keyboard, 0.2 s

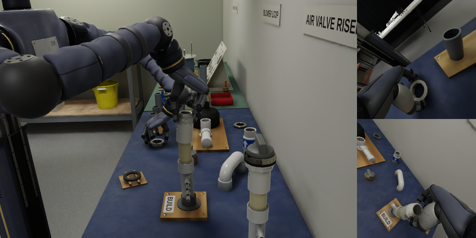R 7 271 742, -18 98 -5, 94 18 29, 20, tips 15 20 125, 15 67 125, 6 45 63, -10 42 56, -22 42 51. L -115 526 1168, 0 100 0, 100 0 1, 47, tips 15 -14 124, 24 -76 125, 6 -75 125, -10 -43 56, -22 -42 50. Base. Camera 540, -2 35 94, 100 5 0

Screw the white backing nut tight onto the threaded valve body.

R> a2 i2 l4 x15 L> x15
